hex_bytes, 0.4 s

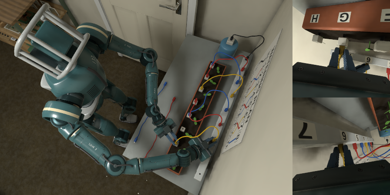R 198 1057 187, 75 50 44, -50 -1 86, 14. L 10 1100 196, 52 50 -69, 80 -1 60, 14. Base. Camera 2026, -12 92 38, 99 13 0

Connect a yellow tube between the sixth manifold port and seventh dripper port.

800800800800800800B927FE8028048038087FCB92800800800
